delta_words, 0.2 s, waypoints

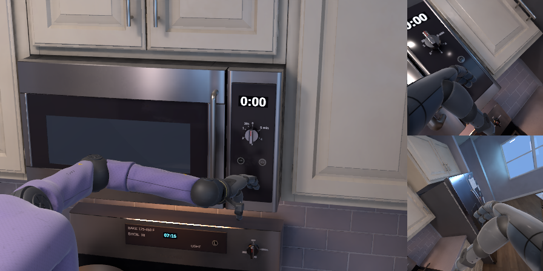R -67 541 807, 26 40 88, 96 -2 -28, 83, tips 17 -11 104, 26 92 107, 7 92 107. L 117 668 1588, 33 80 50, -40 60 -69, 83, tips 17 11 104, 26 -91 107, 7 -91 107. Camera 2094, 0 29 96, 100 0 0

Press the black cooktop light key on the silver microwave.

R away 2 tipaway 0 L left 10 near 30 tipaway 0i500500500m500498500
